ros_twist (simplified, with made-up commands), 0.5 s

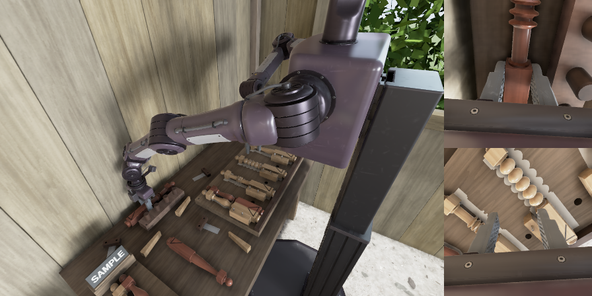R 325 -130 946, 0 1 -100, -60 -80 -1, 47. L 608 301 820, -1 0 -100, -100 -1 1, 30. Base. Camera -32 596 1546, 48 -65 -59, -83 -56 -6

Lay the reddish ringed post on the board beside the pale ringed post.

right_twist: {linear: {x: 0.018, y: -0.037, z: -0.041}, angular: {x: 0.00, y: 0.01, z: -0.21}}
right_gripper: {position: 0.047}
left_twist: {linear: {x: 0.001, y: 0.000, z: -0.001}, angular: {x: 0.00, y: 0.00, z: 0.00}}
left_gripper: {position: 0.000}
cmd_vel: {linear: {x: 0.000, y: 0.000}, angular: {z: 0.000}}
